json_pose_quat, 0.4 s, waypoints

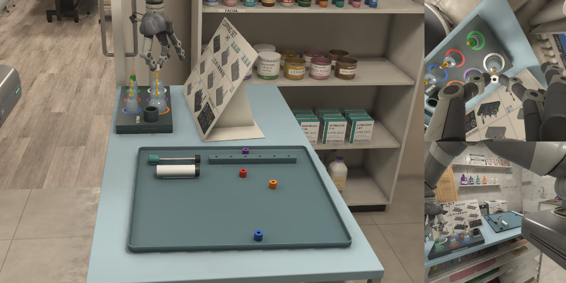R 499 556 131, 2 2 -100, 61 79 3, 12, tips 0 -20 175, 30 96 176, 0 15 177, -30 103 173. Base. Camera 546 -1118 703, 8 88 -46, 100 -7 3
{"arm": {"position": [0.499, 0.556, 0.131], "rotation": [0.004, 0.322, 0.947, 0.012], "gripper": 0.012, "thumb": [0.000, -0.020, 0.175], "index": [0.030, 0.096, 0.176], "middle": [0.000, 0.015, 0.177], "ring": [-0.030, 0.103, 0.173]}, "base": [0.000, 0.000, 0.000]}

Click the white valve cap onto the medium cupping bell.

{"arm": {"position": [0.499, 0.556, 0.122], "rotation": [0.003, 0.322, 0.947, 0.008], "gripper": 0.000, "thumb": [0.000, -0.005, 0.169], "index": [0.030, 0.094, 0.176], "middle": [0.000, -0.006, 0.168], "ring": [-0.030, 0.100, 0.174]}}
